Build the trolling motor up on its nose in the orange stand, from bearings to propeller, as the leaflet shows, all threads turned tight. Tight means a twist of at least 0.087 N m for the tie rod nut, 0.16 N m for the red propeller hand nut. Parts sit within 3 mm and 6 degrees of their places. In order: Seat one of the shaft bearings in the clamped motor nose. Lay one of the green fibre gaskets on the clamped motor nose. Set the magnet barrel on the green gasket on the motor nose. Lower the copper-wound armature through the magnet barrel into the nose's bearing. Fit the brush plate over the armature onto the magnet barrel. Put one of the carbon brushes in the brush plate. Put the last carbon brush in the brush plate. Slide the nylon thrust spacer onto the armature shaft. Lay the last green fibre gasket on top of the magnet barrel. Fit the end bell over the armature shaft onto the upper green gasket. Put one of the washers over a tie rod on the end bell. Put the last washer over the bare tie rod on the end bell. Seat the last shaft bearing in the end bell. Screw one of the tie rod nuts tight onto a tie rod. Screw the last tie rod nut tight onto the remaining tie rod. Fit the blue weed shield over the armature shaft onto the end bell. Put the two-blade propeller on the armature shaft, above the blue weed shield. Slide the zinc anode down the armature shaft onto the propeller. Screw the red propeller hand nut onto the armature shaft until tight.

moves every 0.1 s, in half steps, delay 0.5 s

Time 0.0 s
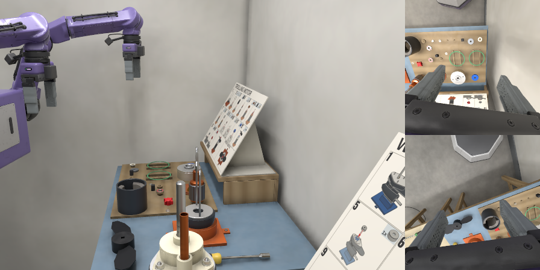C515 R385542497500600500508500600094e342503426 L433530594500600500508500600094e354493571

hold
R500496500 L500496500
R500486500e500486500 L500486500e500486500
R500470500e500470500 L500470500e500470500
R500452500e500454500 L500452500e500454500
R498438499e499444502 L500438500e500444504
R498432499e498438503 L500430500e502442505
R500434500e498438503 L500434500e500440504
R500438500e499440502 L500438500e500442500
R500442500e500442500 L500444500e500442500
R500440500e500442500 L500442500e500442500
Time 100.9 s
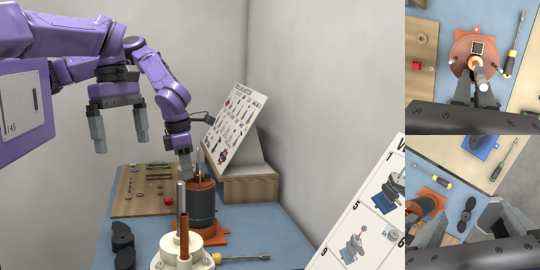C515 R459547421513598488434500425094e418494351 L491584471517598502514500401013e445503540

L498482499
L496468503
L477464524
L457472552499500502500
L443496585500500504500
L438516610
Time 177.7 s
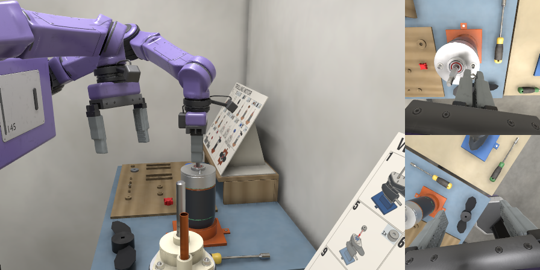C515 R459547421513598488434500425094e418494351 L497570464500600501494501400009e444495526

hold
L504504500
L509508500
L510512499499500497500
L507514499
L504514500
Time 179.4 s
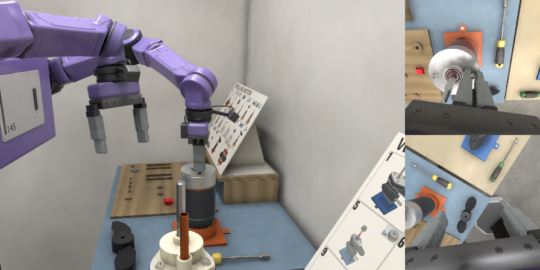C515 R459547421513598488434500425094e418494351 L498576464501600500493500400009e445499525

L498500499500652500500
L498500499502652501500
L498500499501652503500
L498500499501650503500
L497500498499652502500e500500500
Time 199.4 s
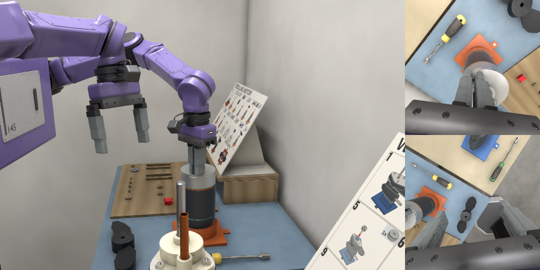C515 R460547421513598488434500425094e418494351 L497578462500600500432500573015e446501525

L512500502498354499500e499494490
L511500504500354500500e499496490
L511500509500352500500
L508500509500360500500
L507500508500396500500
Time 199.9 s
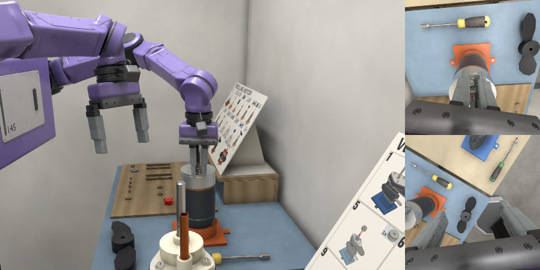C515 R459547421513598488434500425094e418494351 L498577461500600500400500492015e446502523

hold
hold
hold
L500500500500498500500
hold
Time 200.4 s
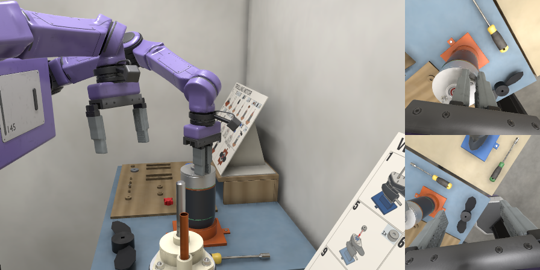C515 R459547421513598488434500425094e418494351 L500578462500600500448500414015e446501523

hold
L497500498500544500493
L494500494500588500500
L491500492500626500500
L489500491500640500500
L488500493500646500500
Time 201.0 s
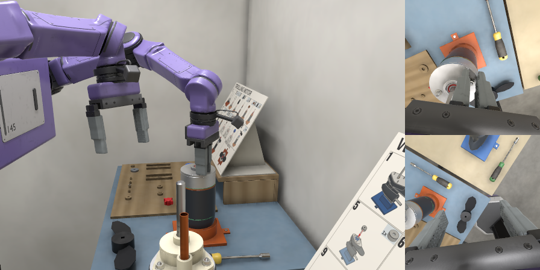C515 R459547421513598488434500425094e418494351 L501577462500600500458500409015e446501523

L487500495500648500500
L485500498500648500500
L486500501500646500500
L486500504502646501500
L488500505502640501500
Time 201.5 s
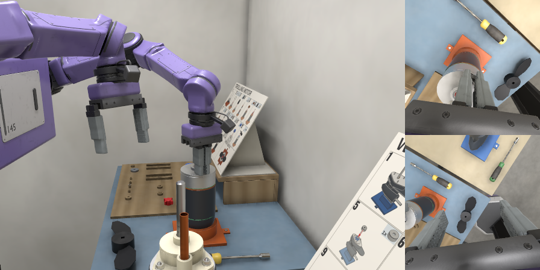C515 R459547421513598488434500425094e418494351 L500577461500600500412500452010e446501523

L491498504501604503500
L495498502499552502505
L498498499499480502500
L505500496500420500500e499496490
L509500496500380500500
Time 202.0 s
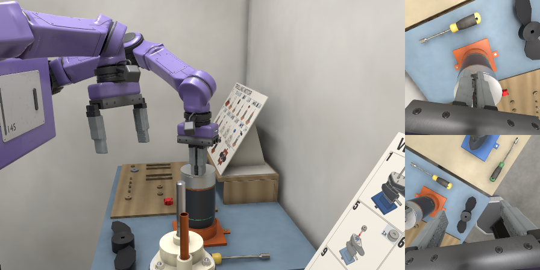C515 R460547421513598488434500425094e418494351 L497578461501600500412501548010e446501525

L512500495500362500500
L513500498500354500500
L513500501500352500500
L512500502498352499500
L511500504498354499500
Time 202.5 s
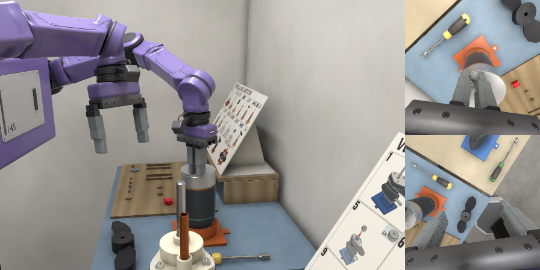C515 R459547421513598488434500425094e418494351 L497577461500600500417500556015e446501525

L509500508498354499500
L508500509500360500500
L505500507500396500500e497492496
L503500504500446500493e497494496
L499498497501520498500
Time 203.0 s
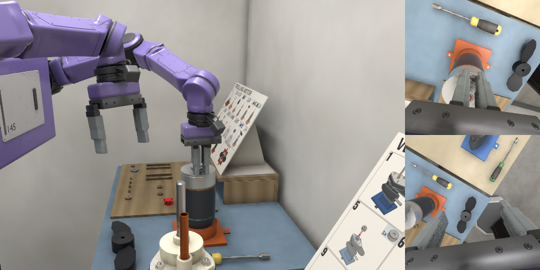C515 R459547421513598488434500425094e418494351 L499577461500600500411500454015e446502523

L495498493500580500500
L493498492500622500500
L491498492500640500500
L488498493500644500500
L486498497500646500500
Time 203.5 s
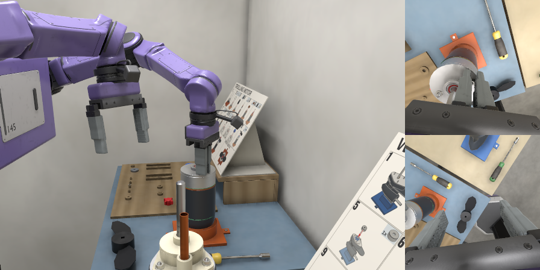C515 R459547421513598488434500425094e418494351 L501578462500600500453500412010e446501523

L487498499502646501500
L486498501502648501500
L486498504502648501500
L487498507500640500500
L490498506499602502500
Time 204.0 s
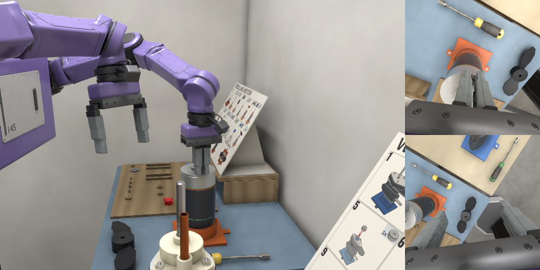C515 R460547421513598488434500425094e418494351 L499578461501600500402501480010e446501523

L494498503500552500505
L498498499502480501500
L505498496500420500500e501496487
L510500494499380502500
L512500495500362500500
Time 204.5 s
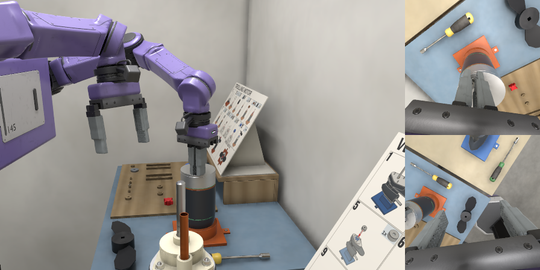C515 R460547421513598488434500425094e418494351 L497578462501600500427501568010e446501526

L513500498500356500500
L513500501500354500500
L512500502498352499500
L511500504498352499500
L509500508498352499500
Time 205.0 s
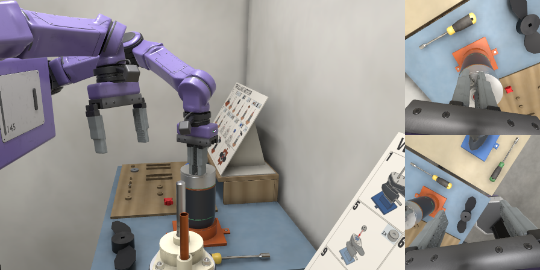C515 R459547421513598488434500425094e418494351 L497577461500600500408500540015e446501525

L508500509500360500500
L505500507500398500500e497492496
L503500504500448500493e497494496
L499498497500520500500
L496498495500578500500
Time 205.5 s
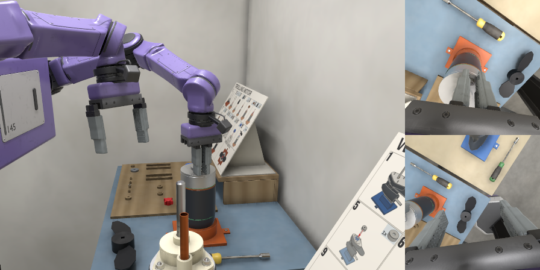C515 R459547421513598488434500425094e418494351 L500577461500600500422500437015e446502523

L493498492500620500500
L491498492500638500500
L488498493500646500500
L487498495500646500500
L485498498500648500500
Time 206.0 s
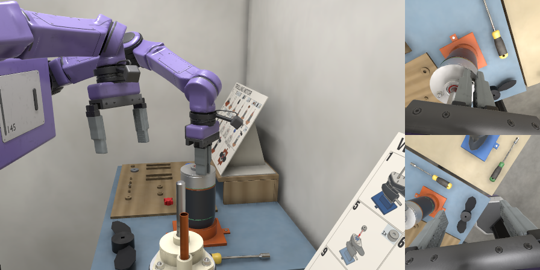C515 R459547421513598488434500425094e418494351 L500578462500600500448500414010e446501523

L486498501500648500500
L486498504502648501500
L487498507502640501500
L490498506502602501500
L494498503500560500500
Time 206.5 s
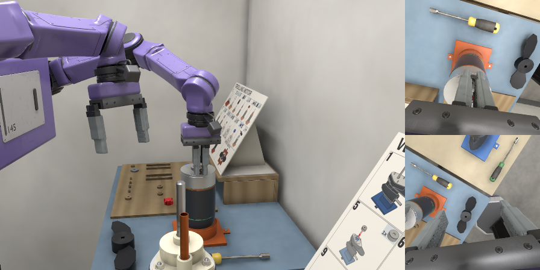C515 R460547421513598488434500425094e418494351 L498578461501600500400501500010e446501524

hold
hold
hold
hold
L501498498500454500505
